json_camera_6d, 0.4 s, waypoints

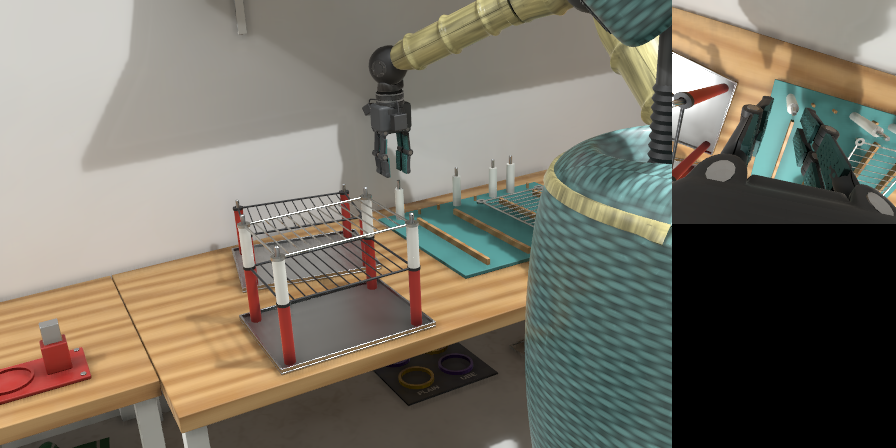R 132 -135 1731, 7 93 36, 92 -21 35, 39. Base. Camera 651, -8 -93 -36
{"arm": {"position": [0.132, -0.135, 1.731], "rotation": [-0.395, -0.303, 0.867, 0.916, -0.206, 0.345], "gripper": 0.039}, "base": [0.000, 0.000, 0.000]}

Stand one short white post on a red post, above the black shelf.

{"arm": {"position": [0.144, -0.135, 1.742], "rotation": [-0.408, -0.300, 0.862, 0.910, -0.211, 0.357], "gripper": 0.039}, "base": [0.000, 0.000, 0.000]}
